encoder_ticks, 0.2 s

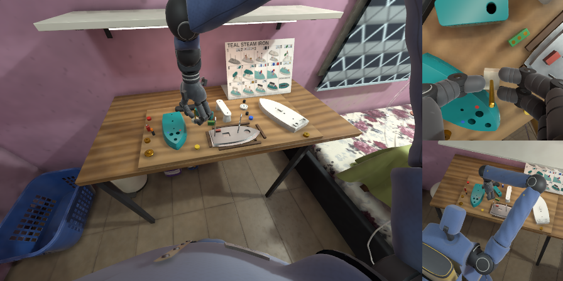R joints 127 11 -113 113 -61 27 -42, 620 93 76, 0 0 -100, -58 -81 0, 16, tips 0 -21 159, 15 17 161, -15 17 160. Torso joints 465. Base. Head 3 48. Camera 135 1 479, 67 3 -75, 5 -100 0
3491,2168,758,3339,1351,2351,1568,16,0,-21,159,15,17,161,-15,17,160,465,0,0,2048,2078,2593

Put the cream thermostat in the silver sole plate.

3536,2190,778,3340,1332,2405,1589,1,0,-15,156,15,12,158,-15,13,158,466,0,0,2048,2078,2593
